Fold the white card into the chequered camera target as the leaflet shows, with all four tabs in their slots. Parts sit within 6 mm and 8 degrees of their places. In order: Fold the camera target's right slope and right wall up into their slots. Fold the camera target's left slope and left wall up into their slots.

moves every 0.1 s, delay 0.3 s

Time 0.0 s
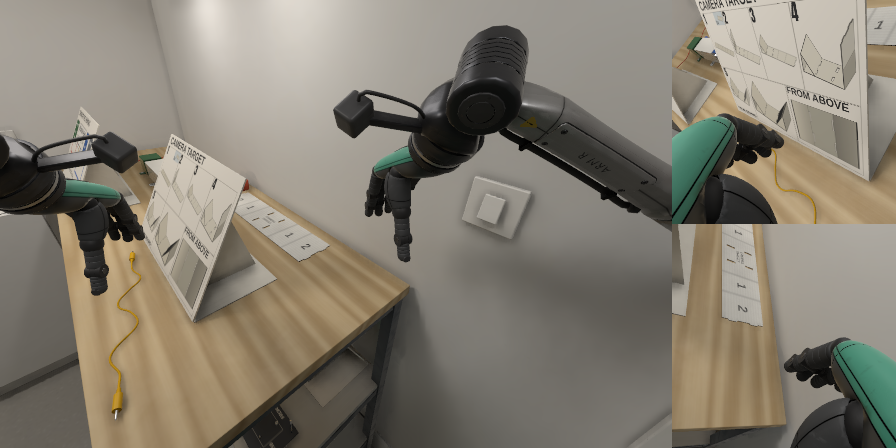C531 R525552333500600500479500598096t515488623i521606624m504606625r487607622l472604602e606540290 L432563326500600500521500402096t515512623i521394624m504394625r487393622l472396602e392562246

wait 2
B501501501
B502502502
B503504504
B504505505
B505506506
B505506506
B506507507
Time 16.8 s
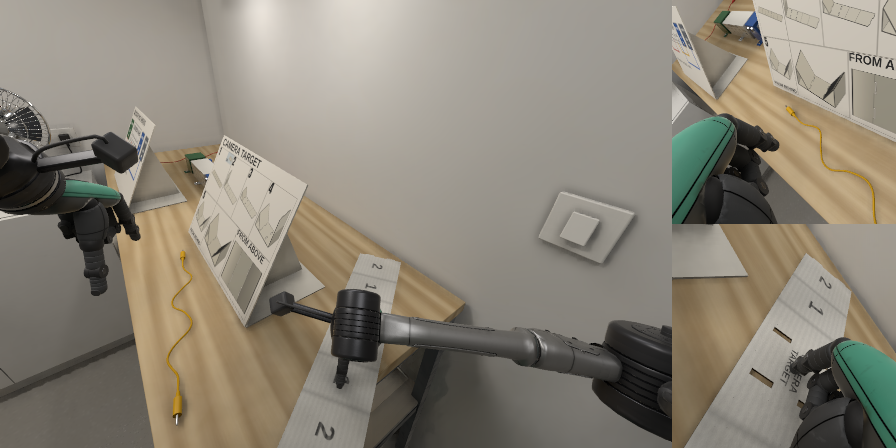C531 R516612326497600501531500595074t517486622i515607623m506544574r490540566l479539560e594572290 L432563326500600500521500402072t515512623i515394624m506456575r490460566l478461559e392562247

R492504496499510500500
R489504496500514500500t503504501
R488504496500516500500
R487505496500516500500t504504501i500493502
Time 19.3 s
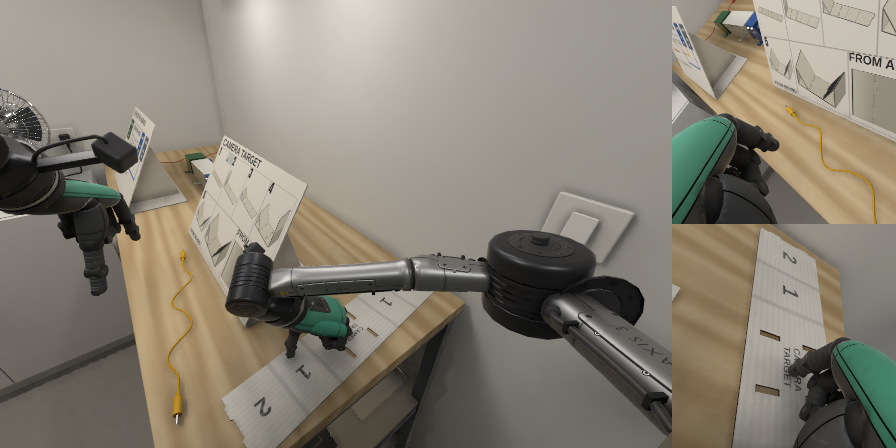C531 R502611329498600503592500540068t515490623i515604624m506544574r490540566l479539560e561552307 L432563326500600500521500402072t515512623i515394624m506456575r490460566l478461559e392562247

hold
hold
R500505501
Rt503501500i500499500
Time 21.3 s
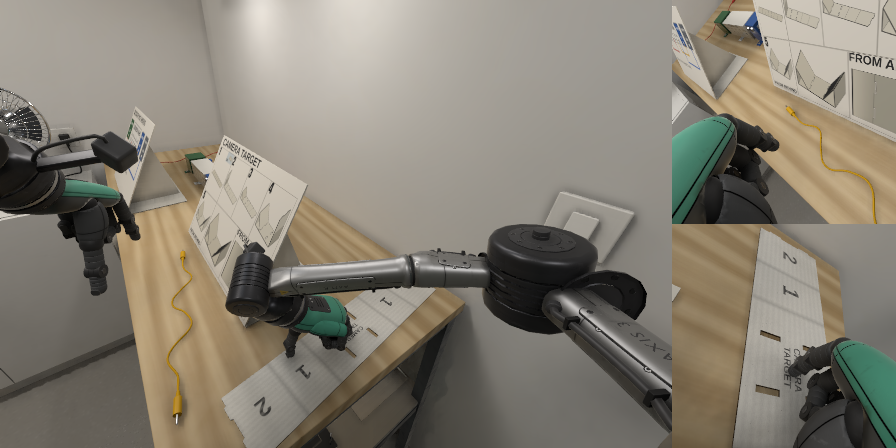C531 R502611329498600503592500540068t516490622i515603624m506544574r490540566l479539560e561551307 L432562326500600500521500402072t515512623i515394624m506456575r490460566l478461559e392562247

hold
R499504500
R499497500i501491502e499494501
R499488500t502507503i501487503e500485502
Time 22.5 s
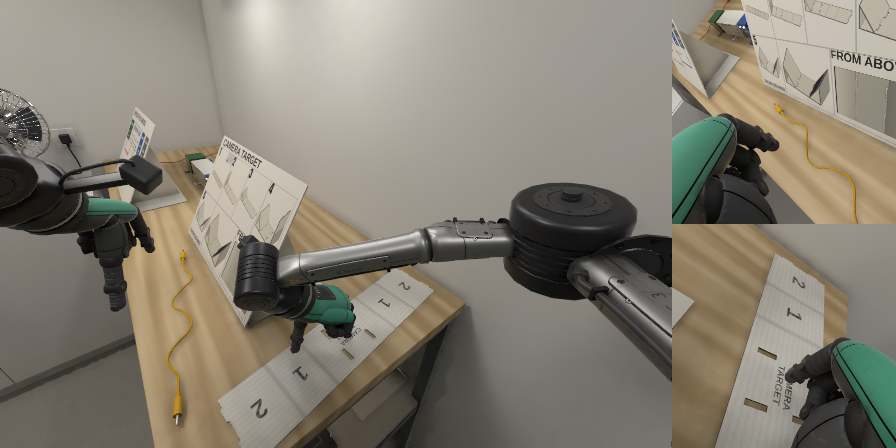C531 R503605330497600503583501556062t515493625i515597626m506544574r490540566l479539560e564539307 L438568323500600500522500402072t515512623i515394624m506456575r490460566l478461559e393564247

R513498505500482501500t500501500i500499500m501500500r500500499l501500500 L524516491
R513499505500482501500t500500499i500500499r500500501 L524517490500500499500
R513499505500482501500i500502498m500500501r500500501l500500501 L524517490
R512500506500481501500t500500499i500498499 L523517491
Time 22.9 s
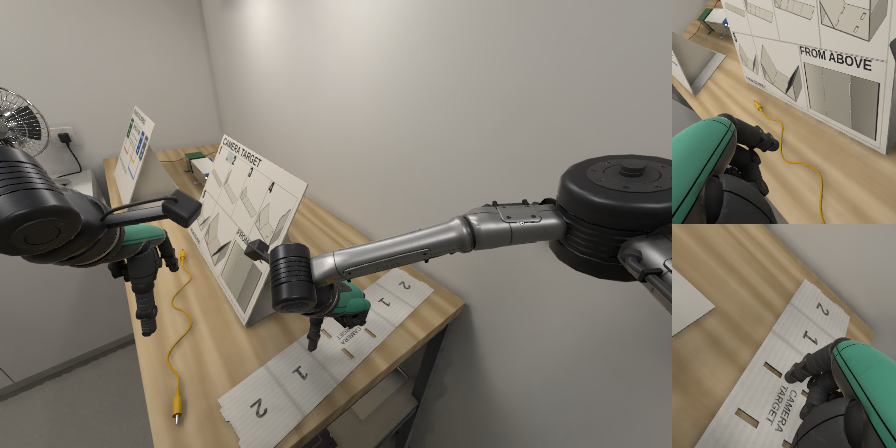C531 R508604332495600502563502578052t515501626i515593627m506544573r490540565l479539559e575531305 L449575319501600501522500402072t515512623i515394624m506456575r490460566l478461559e395569247

R513500506500481501500t500502500i500497500 L524518491
R512499506500482501500t500506501i500493501 L524518490
R513499505500482501500t500518501i500481501m500500497r500500497l500500498 L524517490
R512499505500482501500t500501499i500498499m500500501r500501500l501500500 L523517491500500499500
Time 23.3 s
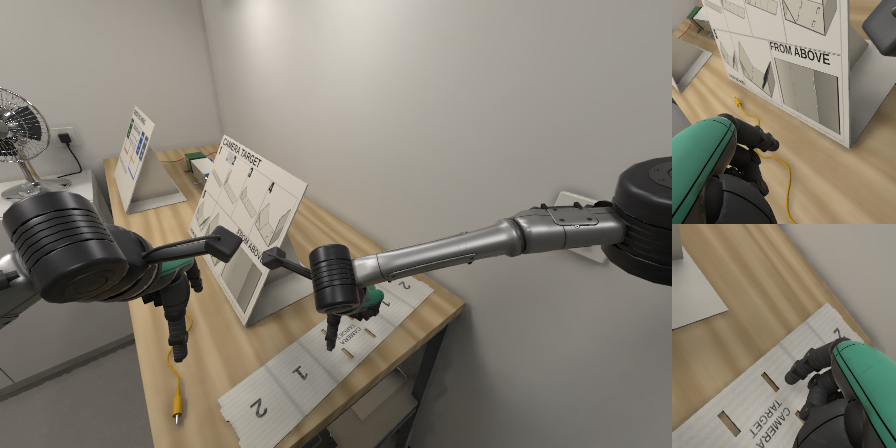C531 R513604334494600500543502590055t515499625i515594625m506544574r490540566l479539560e584530302 L458581315502600501522500402072t515512623i515394624m506456575r490460566l478461559e398572248

R513500506500481501500t500497499i500503499m500500501r500500501 L523518492500501499500
R512500506500481501500t500495499i500504499l500500501 L523518492500502499500
R513499506500482501500 L523519492500504500500
R512499505500482501500t499500500 L522520493500505500500
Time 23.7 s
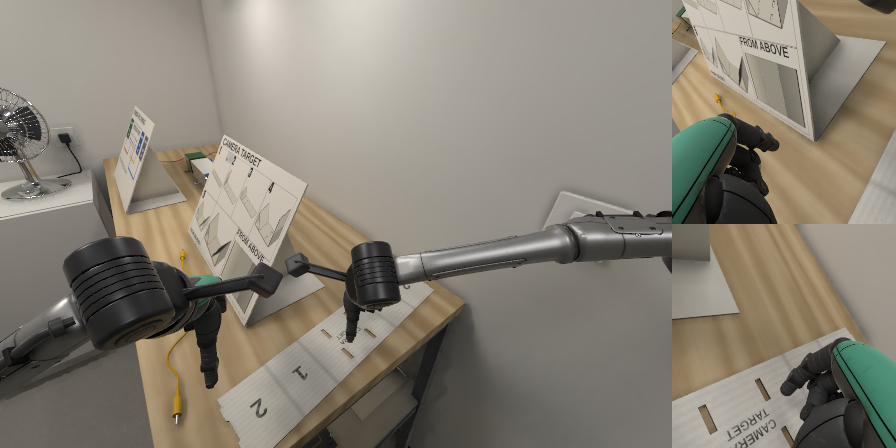C531 R518604336493600499519503598041t515507625i515584626m506543574r490540565l479539559e595530297 L467588312503600501522500402072t515512623i515394624m506456575r490460566l478461559e402576250

R512499505500482502500t500501500i500499500 L522521494500506500500
R512500506499482502500t500505500i500494500m500500499r500500499 L521522495500507500500e505506499
R512500506500482501500t500499500i500498500m500500499r500500499 L519521495500508500500
R511501506500483501500t500503500i500499500m500500501r500501500 L517519496500508500500
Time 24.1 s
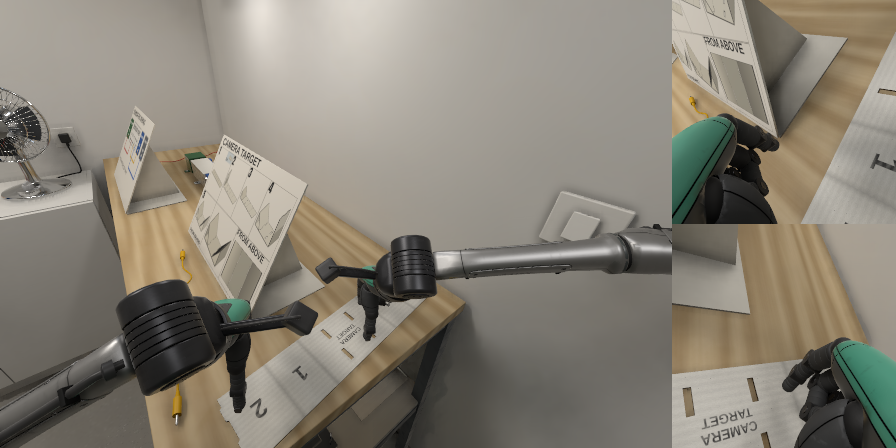C531 R523603338493600497493503600045t515504625i515586625m506544574r490540566l478539560e605531290 L476596309503600501516500401072t515512623i515394624m506456575r490460566l478461559e406580251

R509502504500487501500t500503500m500500501r500500501 L514516497500507499500
R507503503500491501500t500503500 L511512498500505499500
R504502502500495500500t500499500i500499500 L506507498
Rt500504500i500494500m500500499r500500499l501500499 L503502499500501500500
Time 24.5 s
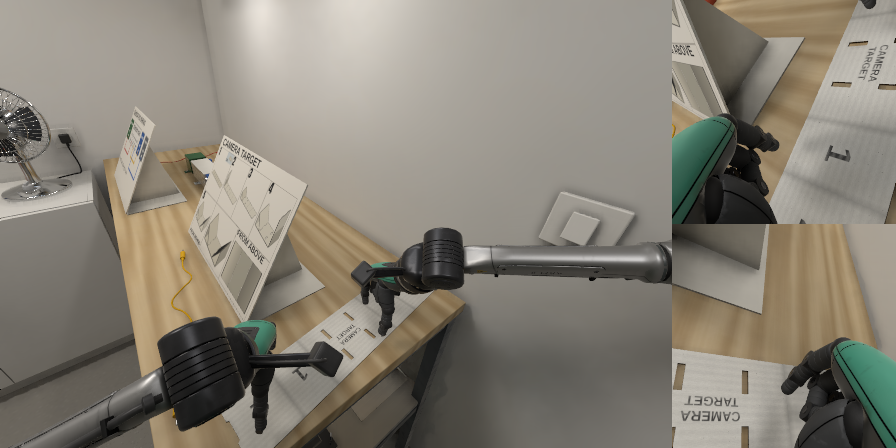C531 R527604341492600494469503595041t515507625i515583625m506543574r490540566l478539560e612533284 L484605307502600500505500400072t515512623i515394624m506456575r490460566l478461559e408583250

R500499500500499500500t500502500i499500500l501500500
Ri500502500
hold
Rm500500501 L499504500
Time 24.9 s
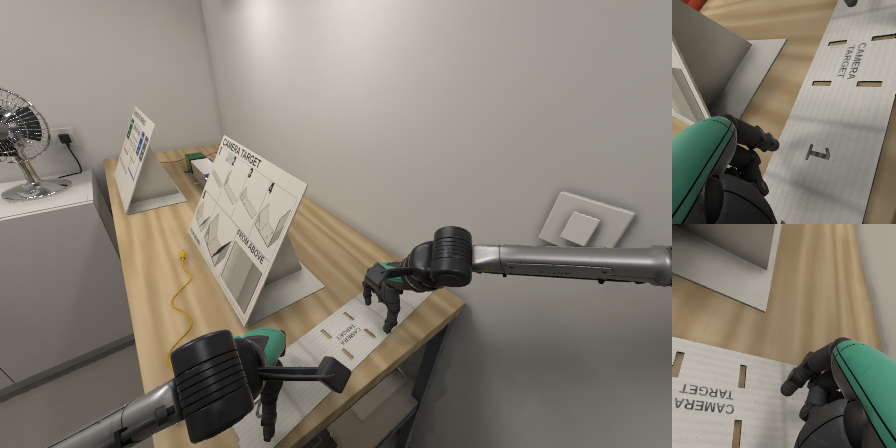C531 R529605341492600494463503593036t515510625i515579625m506544574r490540566l479539559e614534282 L486607306503600500502500400072t515512623i515394624m506456575r490460566l478461559e409585250

L499515500
L500522499
L500517499
L500512499
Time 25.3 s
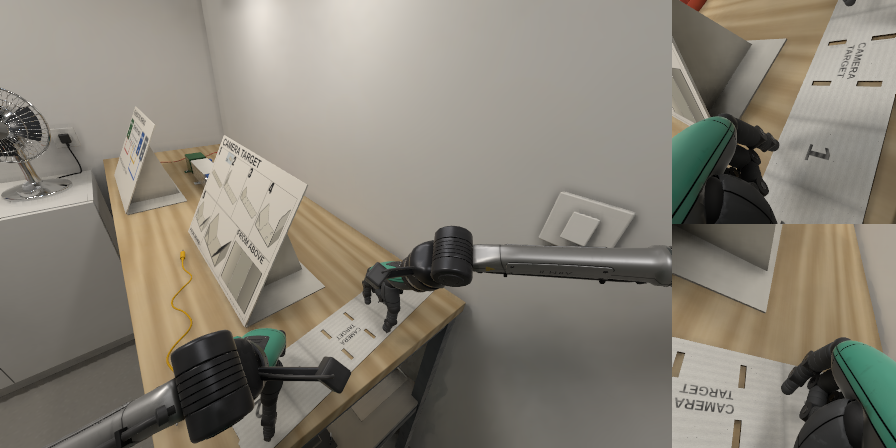C531 R529605341492599494463503593037t515511625i515583625m506543574r490540566l479539559e614534282 L486608307503600500502500400072t515512623i515394624m506456575r490460566l478461559e409585250

L499509499
R500501501 L498507500499501501500t501498501
L496506504499504501500
L493505508500507500500t501498501
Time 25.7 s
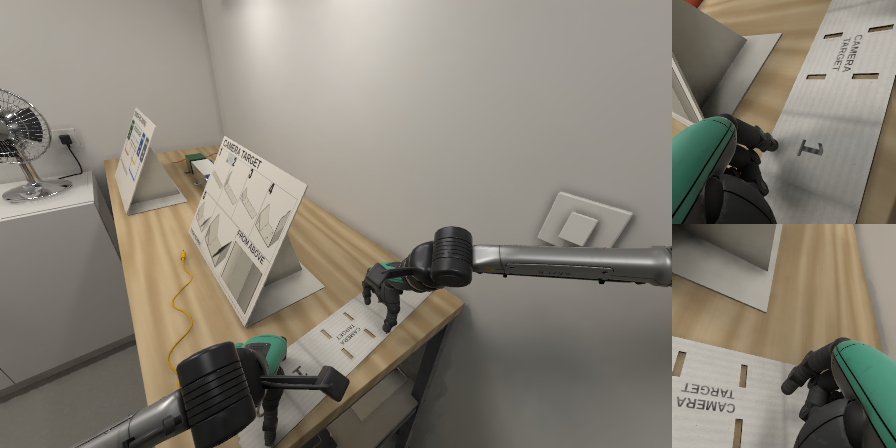C530 R529605342492599494463503593037t515511625i515583625m506544575r490540566l479539559e614534283 L486612307504600501502501400074t514514622i514394623m506456575r490460566l478461559e409586249

L489505512500511500500t500497501i502500500
L487505516499514500500t498496501
L486504519499515500500i501499500
L487504518499514500500t496495502i500499500
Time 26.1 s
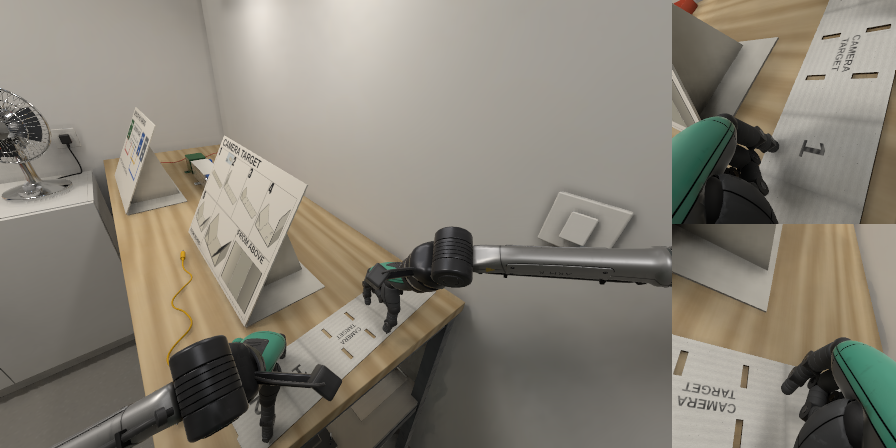C531 R529605341492599494463503593037t515511625i515583625m506544575r490540566l479539559e614534282 L485611309503600501495501400074t518515622i515396624m506456575r490460566l478461559e407585248

L488504517499513500500
L490504515499512500500t496495502
L492505513500509500500t496495501
L494505509500506501500t496495501
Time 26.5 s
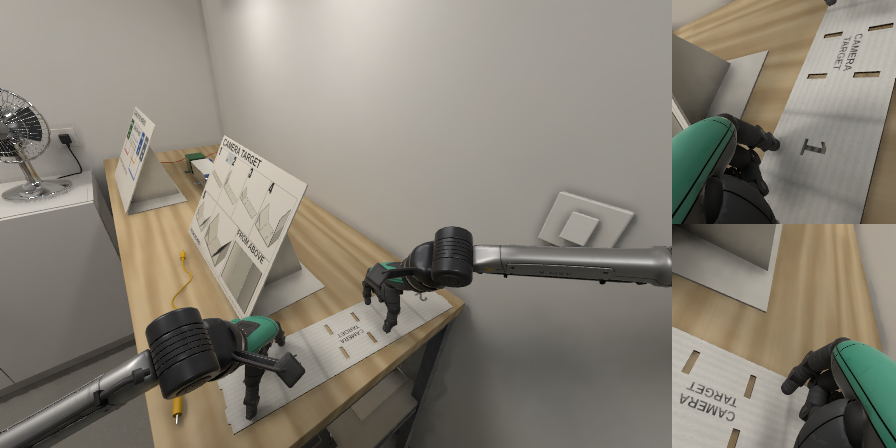C531 R529605341492599494463503593037t515511625i515583625m506544575r490540566l479539559e614534282 L481611315503600500476500403073t517514623i516395624m506456575r490460566l478461559e402581246

hold
L498504502499501500500i499500500
hold
Lt497496501
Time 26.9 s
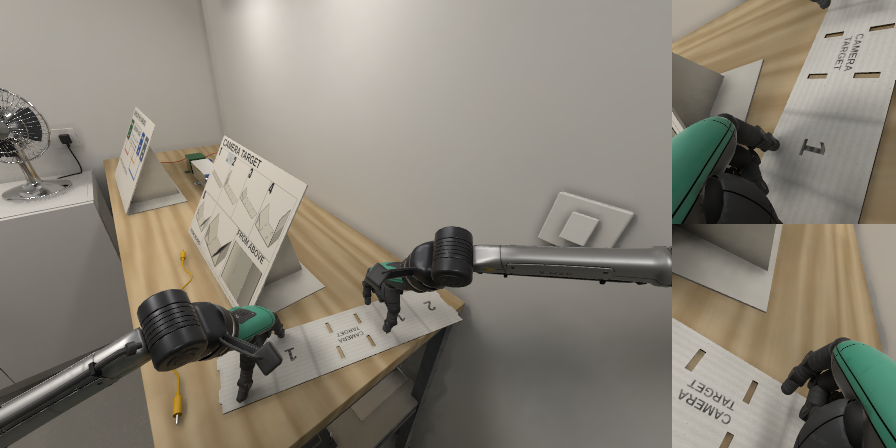C531 R529605341492599494463503593037t515511625i515583625m506544575r490540566l479539559e614534282 L478611320503600499465500406072t515512623i516394624m506456575r490460566l478461559e401579246

Lt496494502i499502501
L499498501t497494502
L499490500t498493502
L496486498500497500500t501492501i500507502
R500501499 L493486494500493500500i500510501
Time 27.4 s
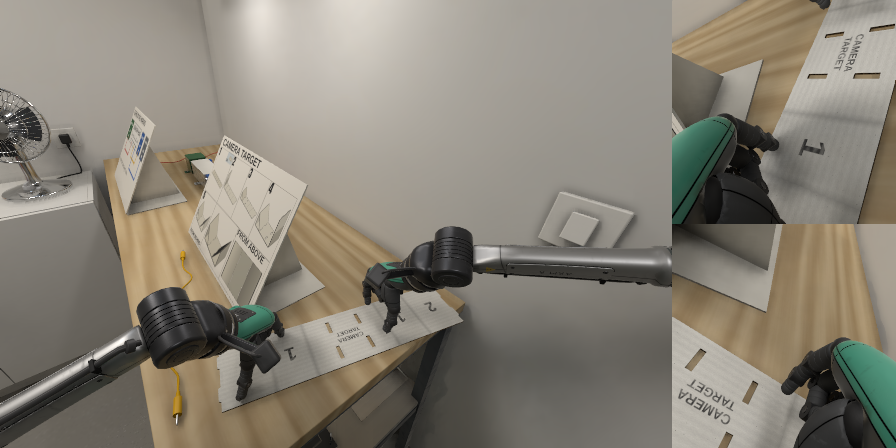C531 R529605341492599494463503593037t515511625i515583625m506544575r490540566l479539559e614534282 L478611320503600499465500407072t515512623i515394624m506456575r490460566l478461559e401579246

R500502498 L488490489499487500500t502492500i500508501
R500503498 L485494485498483499500t501496500i500506500
R499503499 L482497483498481499500t500497500i500505500
R499503499 L482499483498481499500t500497500
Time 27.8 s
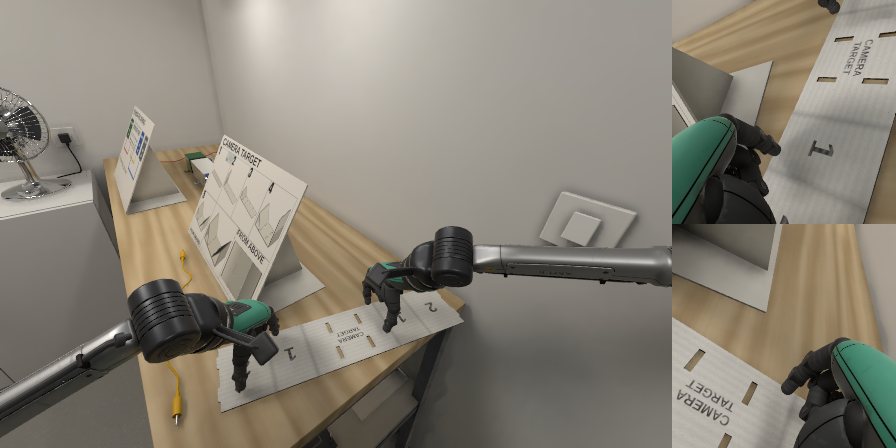C531 R529605341492599494463503593037t515511625i515583625m506544575r490540566l479539559e614534281 L477607318503600499469500405058t514502625i515402625m506456575r490460566l478461559e400577246

R500504499 L482499483498481499500i500504500
R500504498 L483499483498481499500t500497500i500505500
R500503498 L483500484498482500500t500497500
R500503498500499501500 L484501486498483500500i500504500
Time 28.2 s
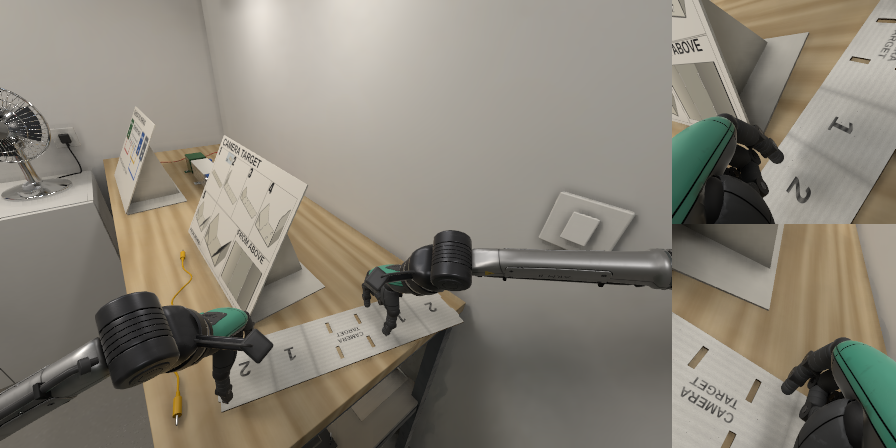C531 R528606341492599494463503593037t515511625i515583625m506544575r490540566l479539559e614534282 L470605312505600498493498400050t515498625i515409625m506456575r490460566l478461559e397577241

L487504488498486500500t500497500i500503500e496498494
R500502500e500498500 L491505491498490500500t500497500
Re499496501 L495504495499494500500
R500500500 Lt500497500i500501500
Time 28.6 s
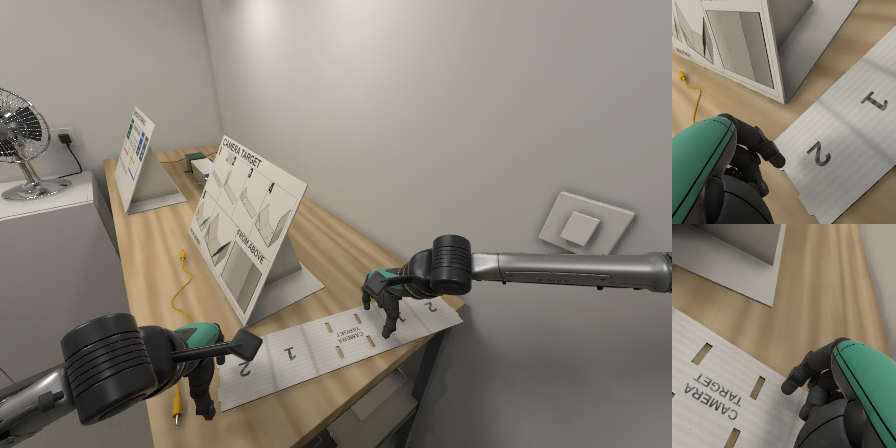C531 R528607340492599494462503593037t515511625i515583625m506544575r490540566l479539559e614535282 L463605306507600497519495402044t515494625i515415625m506456575r490460566l478461559e395578237

Li500505500m500500499
L500499500t500501500i500501500
Lt500499500i500502500
R500502500 Li500498500
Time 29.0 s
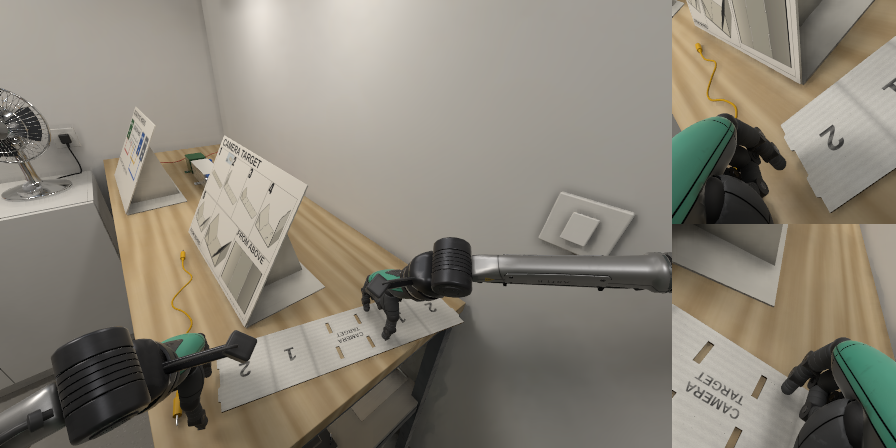C531 R528608340491599494462502592037t515511625i515583625m506544575r490540566l479539559e614534282 L461607304508600496529494404039t515490625i515417625m506456575r490460566l478461559e394577235

R500509500500501500500 Lm500500501
R500513499500502500500
R500509499
hold
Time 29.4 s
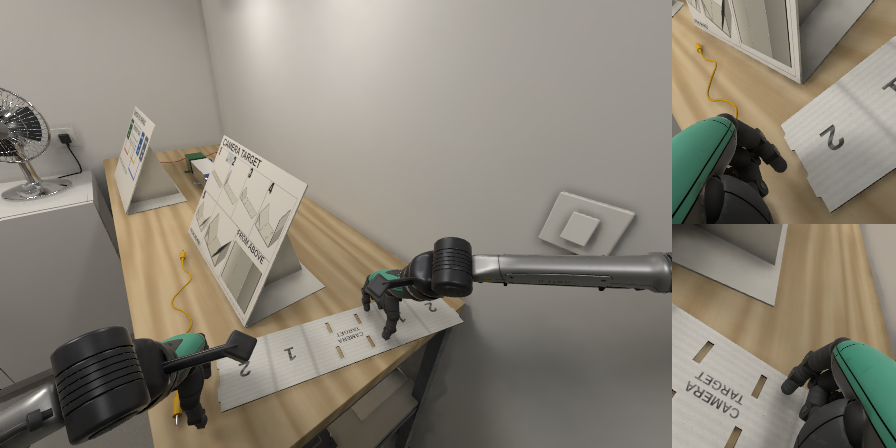C531 R528608340491599494462502592037t515511625i515583625m506544575r490540566l479539559e614534282 L461607304508600496528494404037t515490625i515419625m506456574r490460566l478461559e394577235

R501506499499500499500
Ri500501501
hold
R501508499 L500502500
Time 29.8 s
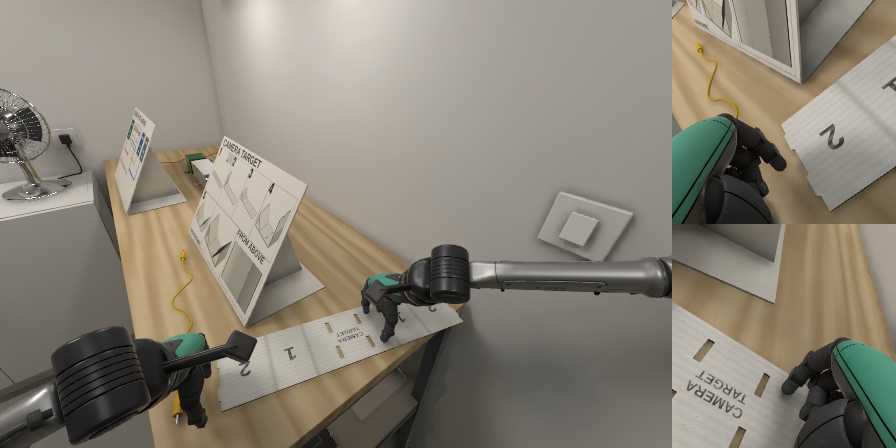C530 R528610341490599495463501593037t515511625i515582625m506544575r490540566l479539559e614535283 L461607304508600496528494404037t514489625i515418625m506456575r490460566l478461559e394577236

R501510499i500502500 L500504500500501500500
L500506500
R501511499i500503500 L500507501
L500507501
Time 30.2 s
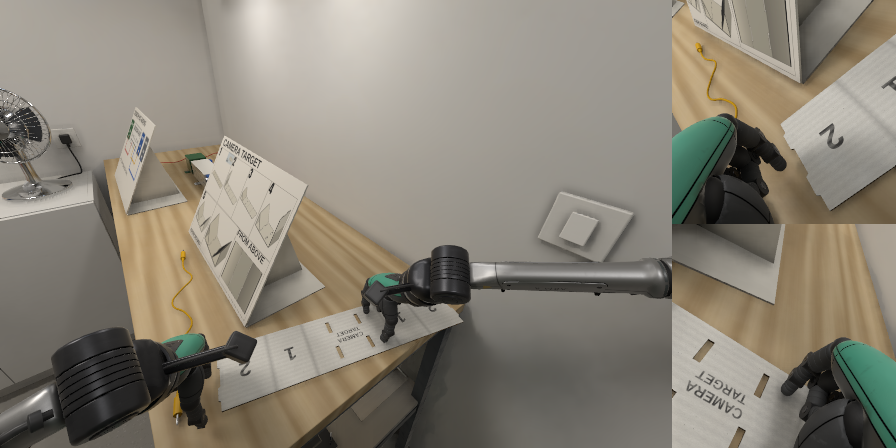C530 R528610341490599496463500593037t515511625i515581626m506544575r490540566l479539559e614535283 L461607304508600496528494404037t514489625i515418625m506456575r490460566l478461559e394578236

L500507501
Ri500504501 L500507501
Rt501500500 L500507502
L500500501
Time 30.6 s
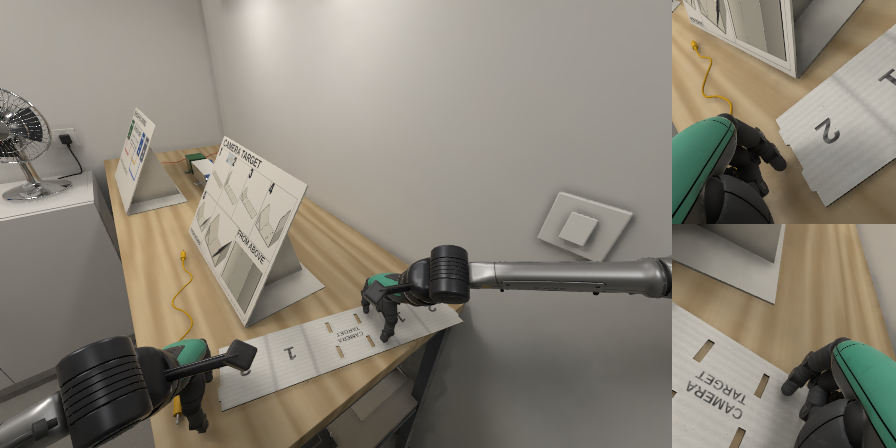C530 R528610341491599496463500593037t515510625i515582625m506544575r490540566l479539559e614535283 L461610303508600496527494404037t514489625i515418625m506456575r490460566l478461559e393578234

L500500501
Ri500504500 Li500499500
Ri500505500
hold
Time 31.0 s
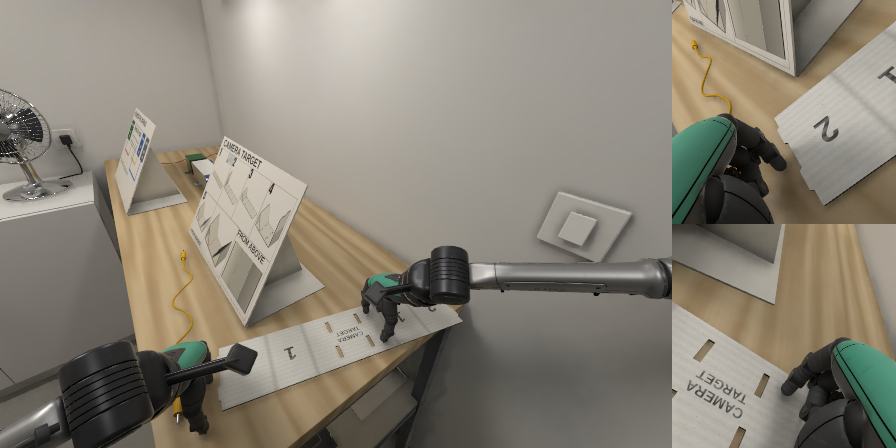C530 R528610341490599496463500593037t515511624i515582626m506544575r490540566l479539559e614535283 L461610303508600497528495404038t514489625i515417625m506456575r490460566l478461559e393578234

Rt501500500
L501501502
Ri500506500 L504501504
L507500505
L508500505i501500500
L506501504
hold
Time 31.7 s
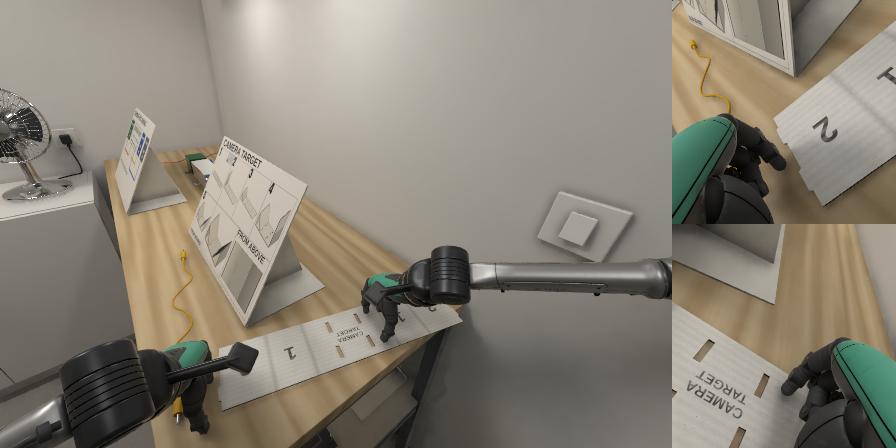C530 R528610341490599496463500593037t515511624i515582626m506544575r490540566l479539559e614535283 L461610304508600497528494404038t514489625i515417625m506456575r490460566l478461559e394579235

Ri500506500
hold
Ri500507500
hold
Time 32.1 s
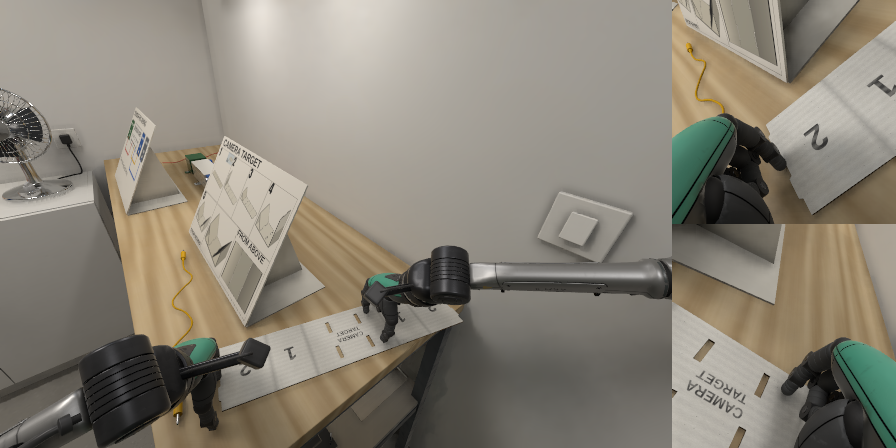C530 R528610341491599496463500593037t515511624i515582625m506544575r490540566l479539559e614535283 L464610305508600496528494404038t514489625i515417625m506456575r490460566l478461559e396580237

L502500502
L504500503
R501512500i501507500 L504500504
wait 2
Ri501508500
L502499502
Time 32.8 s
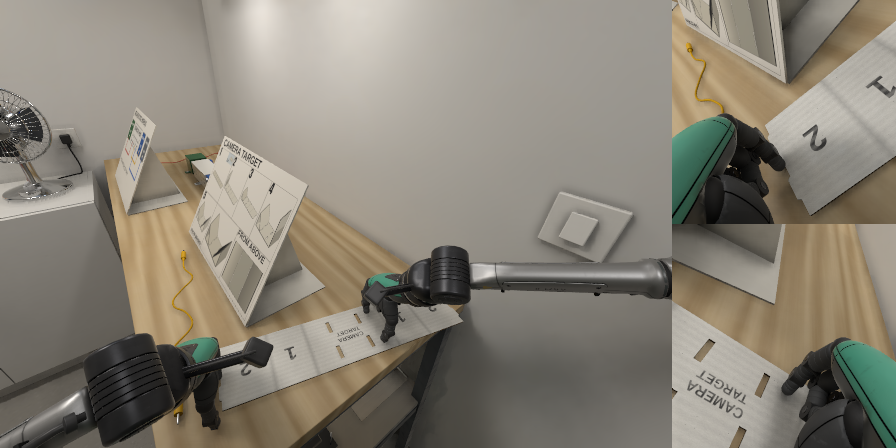C530 R528610341491599496463500593037t515511624i515582625m506544575r490540566l479539559e614535283 L464610305508600496528494404037t514489625i514417625m506456575r490460566l478461559e397580238

L502497502
Rt502500500 L502494502i503500501
L502491503
L503489503
Rt501500501i500509501 L504487503
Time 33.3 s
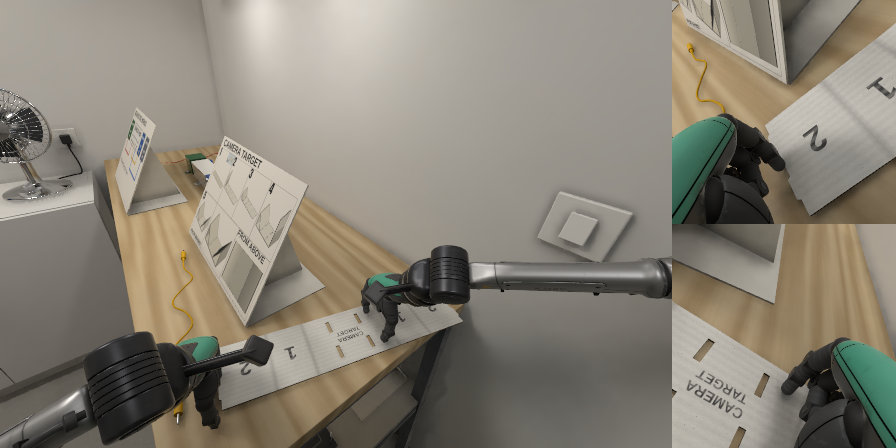C530 R528610341491599496463500593037t515511624i515582625m506544575r490540566l479539559e614535283 L464609305508600496528494404038t514489625i514417625m506456575r490460566l478461559e397580239

L506486504
L507485505i503500500
L510484506
L512483507i504499500
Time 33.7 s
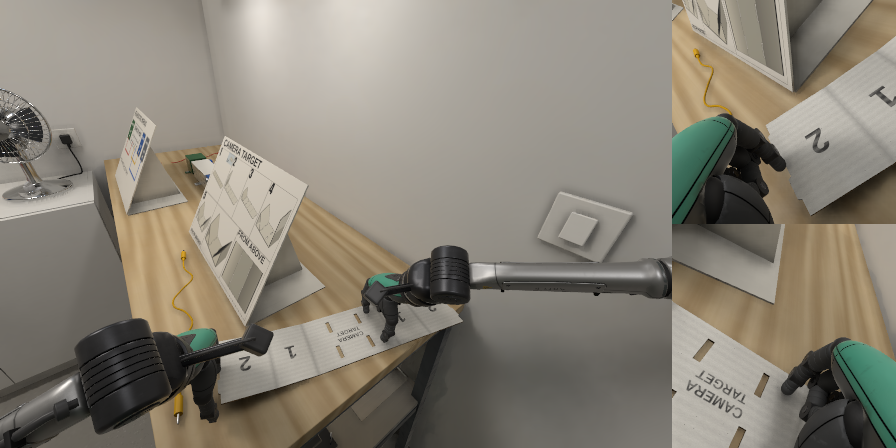C530 R528610341491600496463500593037t515511625i515582626m506544575r490540566l479539559e614535283 L465604305508600496529494404037t514489625i514417626m506456575r490460566l478461559e397579241

Rt502499500i501510499 L515484508
R501512500 L516486508
L513492507i505499501
Rt502500500i500504500 L506498504499502499500
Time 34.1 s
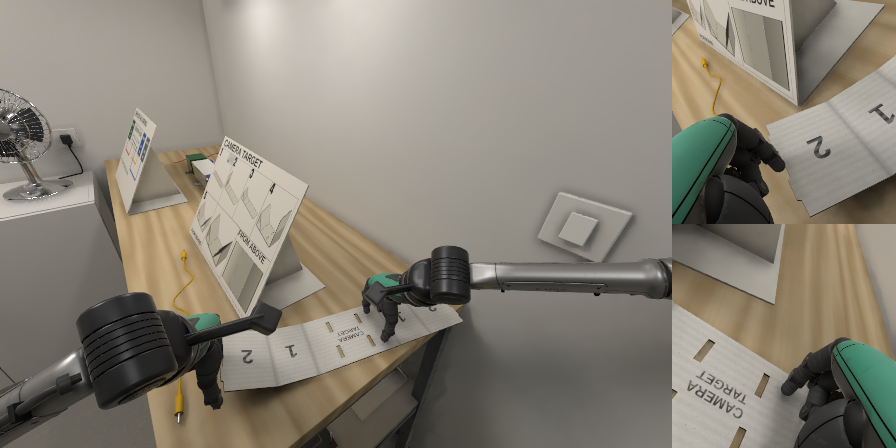C530 R528610341491600497463500593036t514511625i515582626m506544575r490540566l479539559e614536284 L468597307507600497529495404037t514489625i514418625m506456575r490460566l478461559e401579247

Rt501506500i500495500m500500498l500500499
Rt501511499i500489500m500500497r500500497l500500497 L502503502i503499500
Rt501513499i500487500m500500497
Rt502512499m500500497r500500497l501500497 L498503501i502499500
